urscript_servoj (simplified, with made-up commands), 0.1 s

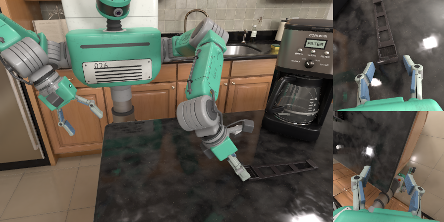R joints 136 25 43 99 -24 -46 33, 512 -103 136, 2 48 -88, 1 -88 -48, 81. L joints 112 5 36 56 -70 -85 124, 669 298 41, 2 59 -81, 100 -4 0, 70. Torso joints 281. Base. Camera 1084 8 460, -86 19 -47, 21 98 0
right: servoj([2.3774, 0.4352, 0.7421, 1.7334, -0.4185, -0.8075, 0.5690])
right: rq_move(76)
left: servoj([1.9531, 0.0883, 0.6216, 0.9696, -1.2289, -1.4811, 2.1575])
left: rq_move(102)
set_torso([0.281])
set_base([0.000, 0.000, 0.0000])

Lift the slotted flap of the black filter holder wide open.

right: servoj([2.3786, 0.4351, 0.7423, 1.7346, -0.4180, -0.8077, 0.5700])
right: rq_move(75)
left: servoj([2.0317, 0.1196, 0.6353, 1.0232, -1.2081, -1.5060, 2.1100])
left: rq_move(115)
